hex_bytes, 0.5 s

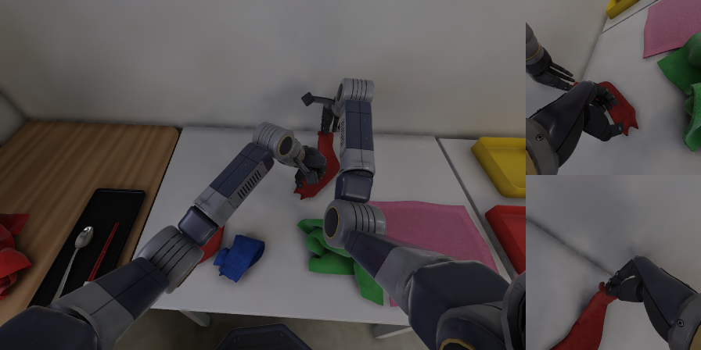R 203 537 611, 0 100 0, 7 0 100, 0, tips 15 41 126, 22 51 126, 9 52 127, -13 47 122, -28 49 109. L 130 565 424, 2 100 1, -85 2 -52, 36, tips 14 -21 124, 22 -73 126, 4 -71 125, -13 -72 122, -28 -74 110. Base. Head -6 52. Camera 1370, 0 78 62, 100 0 0

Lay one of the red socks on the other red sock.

800800800800800800FFF8008008008008008008008008008008008008008008008077E79438027FF7E5A2F8008008007F68137F4800800800800800800800800800800800800800800
